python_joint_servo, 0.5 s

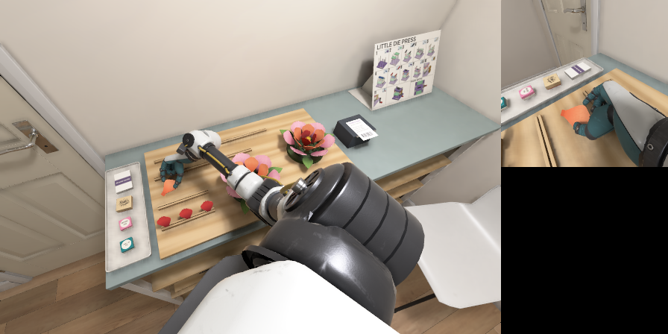R joints 21 20 75 62 -67 -5, 536 -228 31, -10 63 -77, 99 14 -1, 26, tips 16 19 124, 15 75 125, 6 44 74, -10 40 66, -21 39 60. Torso joints 446. Base. Head -53 53. Camera 36 -64 691, 36 -48 -80, -80 -60 0
arm.servo_j([0.363, 0.345, 1.314, 1.076, -1.170, -0.094])
arm.gripper.move(0.026)
arm.move_thumb(0.016, 0.019, 0.124)
arm.move_index(0.015, 0.075, 0.125)
arm.move_middle(0.006, 0.044, 0.074)
arm.move_ring(-0.010, 0.040, 0.066)
arm.move_little(-0.021, 0.039, 0.060)
torso.move(0.446)
base.move(0.000, 0.000, 0.000)
head.move(-0.926, 0.919)

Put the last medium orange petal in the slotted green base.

arm.servo_j([0.365, 0.342, 1.310, 1.075, -1.167, -0.096])
arm.gripper.move(0.004)
arm.move_thumb(0.015, 0.026, 0.125)
arm.move_index(0.015, 0.065, 0.125)
arm.move_middle(0.006, 0.044, 0.075)
arm.move_ring(-0.010, 0.040, 0.065)
